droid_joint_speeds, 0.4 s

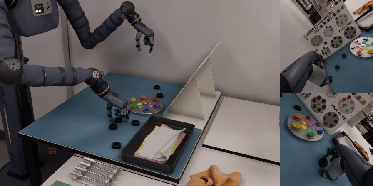R joints 42 30 -78 90 19 -51 53, 522 -65 15, 0 0 -100, 93 36 0, 31, tips 15 15 125, 15 79 126, 6 43 74, -10 40 66, -21 39 59. L joints 7 21 11 124 24 -95 4, 475 326 209, 0 0 -100, -100 -1 0, 27, tips 15 -18 125, 15 -76 126, 6 -43 74, -10 -40 66, -22 -39 59. Torso joints 770. Base. Camera 1059 -1116 670, -35 84 -41, 92 40 2

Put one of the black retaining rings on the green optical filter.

[0.00, 0.00, 0.00, 0.00, 0.00, 0.00, 0.00, 0.75, 0.000, 0.012, 0.000, 0.001, -0.014, 0.000, 0.000, 0.000, 0.000, 0.000, 0.000, 0.000, 0.000, 0.000, 0.000, 0.00, 0.00, 0.00, 0.00, 0.00, 0.00, 0.00, 0.72, 0.000, 0.000, 0.000, 0.000, 0.000, 0.000, 0.000, 0.000, 0.000, 0.000, 0.000, 0.000, 0.000, 0.000, 0.000, 0.000, 0.000, 0.000, 0.000]
